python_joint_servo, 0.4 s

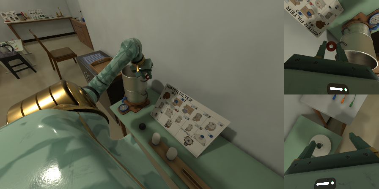R joints -22 39 23 129 49 -102 -97, 336 -512 248, 42 -43 -80, -71 -70 1, 110. L joints 15 51 16 119 102 -130 96, 433 448 379, 46 0 -89, -52 81 -27, 33. Torso joints 410. Base. Head 52 44. Camera 93 64 731, 44 56 -70, 79 -62 0
right.servo_j([-0.379, 0.687, 0.401, 2.245, 0.854, -1.787, -1.687])
right.gripper.move(0.110)
left.servo_j([0.266, 0.883, 0.280, 2.069, 1.776, -2.276, 1.674])
left.gripper.move(0.033)
torso.move(0.410)
base.move(0.000, 0.000, 0.000)
head.move(0.905, 0.776)

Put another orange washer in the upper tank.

right.servo_j([-0.377, 0.688, 0.402, 2.247, 0.858, -1.792, -1.685])
left.servo_j([0.565, 1.082, 0.086, 1.581, 1.943, -2.245, 2.190])
left.gripper.move(0.023)
torso.move(0.409)
